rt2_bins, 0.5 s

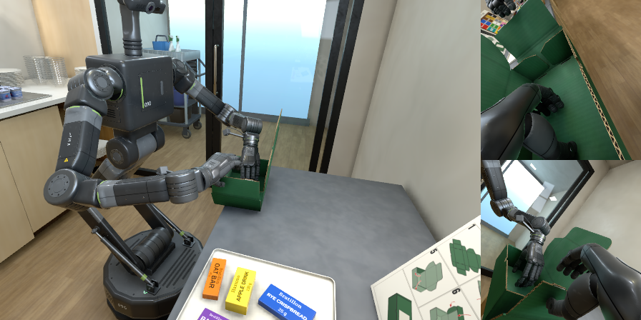R 454 -168 150, 14 69 -71, 14 70 70, 48, tips 15 15 124, 21 77 126, 4 78 126, -13 78 122, -28 80 109. L 447 45 17, 1 -1 -100, -31 95 -1, 60, tips 15 -10 124, 21 -84 125, 4 -85 125, -12 -85 122, -28 -87 109. Base. Camera 738 -852 557, -30 85 -43, 93 35 5

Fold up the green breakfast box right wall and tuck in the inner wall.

0 127 199 129 128 127 147 139 128 129 128 128 128 128 128 128 128 128 128 128 128 128 128 128 128 128 128 128 128 135 128 128 128 128 128 128 128 128 128 128 128 128 128 128 128 128 128 128
